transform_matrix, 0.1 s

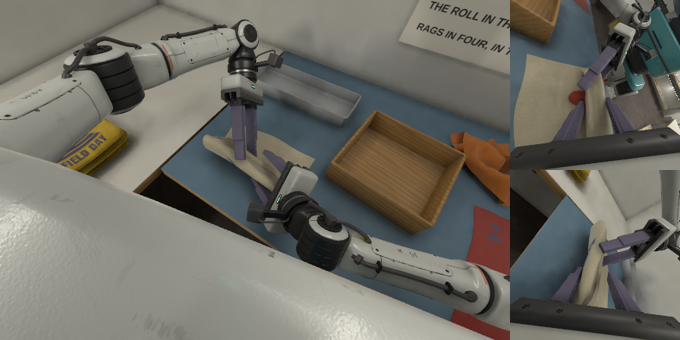R 415 119 47, 64 58 -50, 69 -15 71, 60. L 423 165 68, -71 -33 -63, -69 15 70, 52. Base. Head 22 58. Camera 134 26 509, 49 20 -85, 37 -93 0
right matrix: -0.334 0.690 0.642 0.415 0.800 -0.153 0.580 0.119 0.499 0.707 -0.501 0.047; gripper: 0.060
left matrix: 0.134 -0.693 -0.708 0.423 -0.933 0.153 -0.326 0.165 0.334 0.704 -0.626 0.068; gripper: 0.052
base: 0.000 0.000 0.000
head: 0.384 1.013

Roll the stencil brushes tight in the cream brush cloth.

right matrix: -0.334 0.690 0.642 0.414 0.800 -0.153 0.581 0.118 0.499 0.707 -0.501 0.046; gripper: 0.057
left matrix: 0.134 -0.692 -0.709 0.423 -0.933 0.153 -0.326 0.165 0.334 0.705 -0.625 0.068; gripper: 0.050
